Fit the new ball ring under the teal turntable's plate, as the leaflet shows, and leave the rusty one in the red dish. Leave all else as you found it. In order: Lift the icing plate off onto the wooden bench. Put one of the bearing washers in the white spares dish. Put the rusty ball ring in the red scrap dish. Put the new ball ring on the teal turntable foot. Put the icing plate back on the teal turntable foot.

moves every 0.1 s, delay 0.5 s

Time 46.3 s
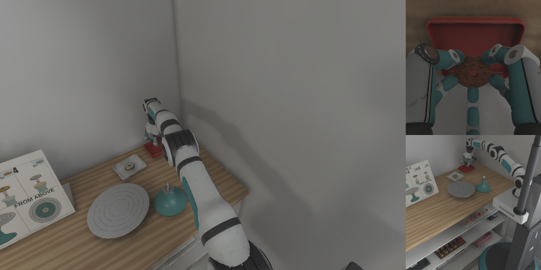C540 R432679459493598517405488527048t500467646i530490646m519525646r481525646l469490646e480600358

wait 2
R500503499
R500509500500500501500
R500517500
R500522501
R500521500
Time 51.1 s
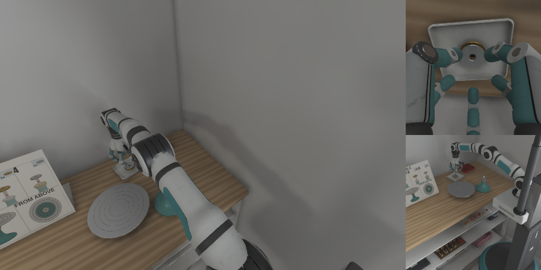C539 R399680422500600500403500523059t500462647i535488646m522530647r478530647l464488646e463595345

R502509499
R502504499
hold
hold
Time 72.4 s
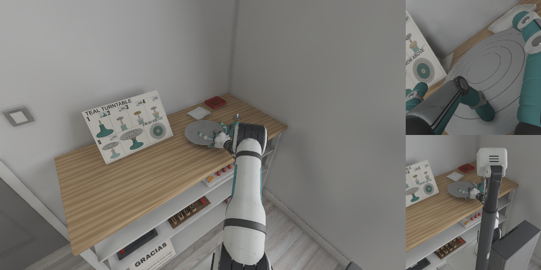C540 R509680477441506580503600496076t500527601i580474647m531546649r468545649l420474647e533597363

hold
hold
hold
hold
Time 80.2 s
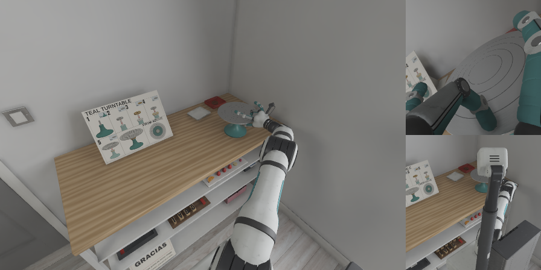C540 R561651489440500580500600500083t500527595i581474647m533551650r467551650l419473647e556606357

Rt500472520m506505499r494505499
Rt500471513m507506498r492506498
Rt500471509m507507498r492507498
Rt500470506m506506498r494506498
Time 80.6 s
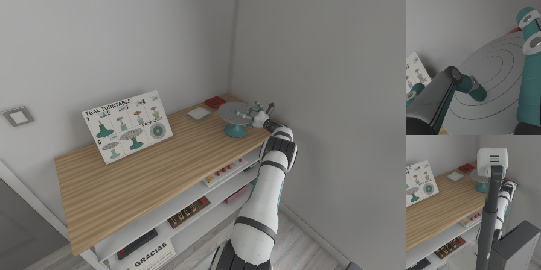C540 R561651489440500580500600500089t500508626i585473647m541562650r459563650l415472647e556607357

Rt500470503m504504498
Rt500469500
R502498495t500470496
R506498490t500476496m501501500
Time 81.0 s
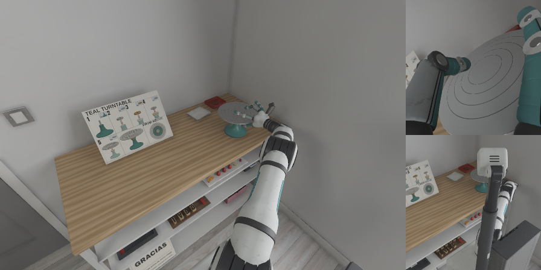C540 R561651489440501580500600499116t500470649i585473646m548568648r451569648l415472646e556607357

R512497481t500483496
R518496474t500488497
R523494468t500492498
R525493465t500495499
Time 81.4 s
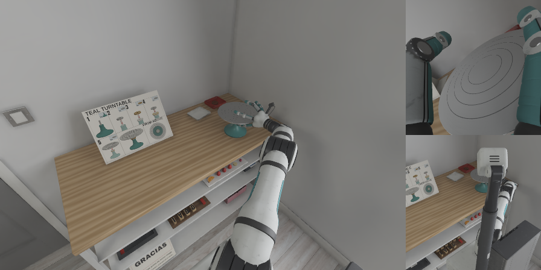C540 R562652489440501580500600499149t500432651i585473646m552572646r448572647l415472646e556606357

R526488464
R525485465
R522484468
R519486473
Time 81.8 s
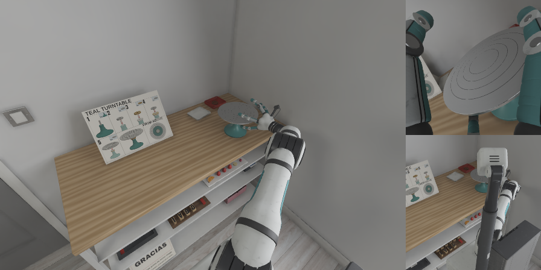C540 R567651481441501580500600499158t500414647i585473646m553573647r448573647l415472646e559601354

R513489482
R507493489
R503496495
R501498497
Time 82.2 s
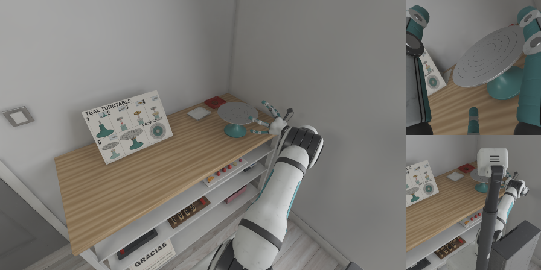C539 R579646465441501581500600499158t500410646i585473646m553573647r448573647l415472646e565589346

hold
hold
hold
hold
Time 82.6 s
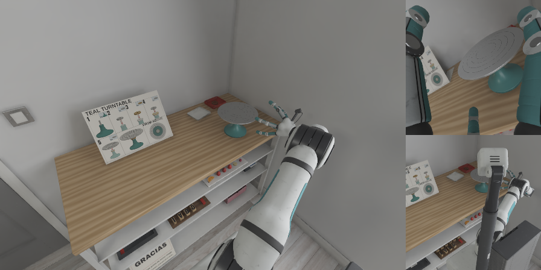C539 R583642459440501580501600499158t500410646i585473646m553573647r448573647l415472646e567585343

hold
hold
hold
hold
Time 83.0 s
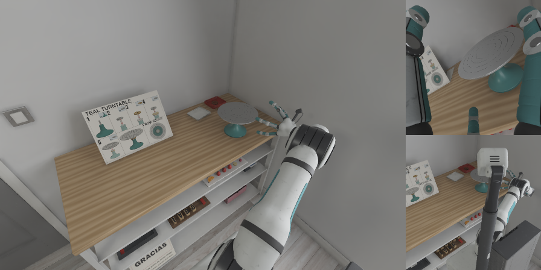C539 R583642459440501580500600499158t500410646i585473646m553573647r448573647l415472646e567585343

hold
hold
hold
hold
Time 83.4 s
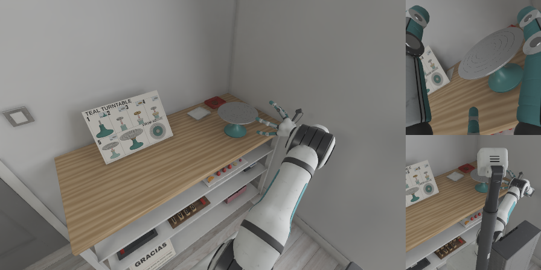C539 R583643459440501580500600499158t500410646i585473646m553573647r448573647l415472646e567585343

done
